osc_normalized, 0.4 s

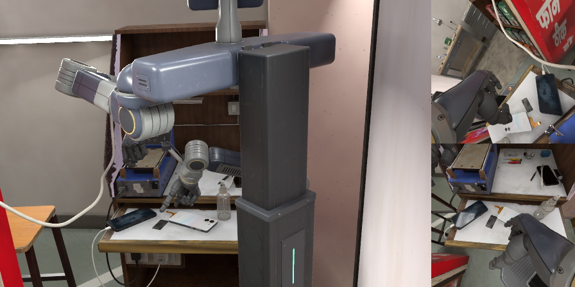R 285 49 874, 28 52 -81, 51 -79 -33, 64, tips 15 -7 124, 15 100 125, 6 44 74, -10 40 67, -21 39 60. L 434 63 977, -11 -17 -98, 51 -85 9, 23, tips 16 -20 106, 17 -73 108, 6 -44 75, -10 -40 66, -21 -39 59. Camera -769 680 1524, 74 -58 -35, -63 -78 -5

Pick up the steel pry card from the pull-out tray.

[-0.082, -0.127, -0.108, -0.056, -0.161, -0.235, -0.34, 0.000, 0.000, 0.000, 0.000, 0.000, 0.000, 0.000, 0.000, 0.000, 0.000, 0.000, 0.000, 0.000, 0.000, 0.000, -0.091, -0.038, -0.104, 0.073, 0.072, 0.430, 0.52, 0.000, 0.000, 0.000, 0.000, 0.000, 0.000, 0.000, 0.000, 0.000, 0.000, 0.000, 0.000, 0.000, 0.000, 0.000]
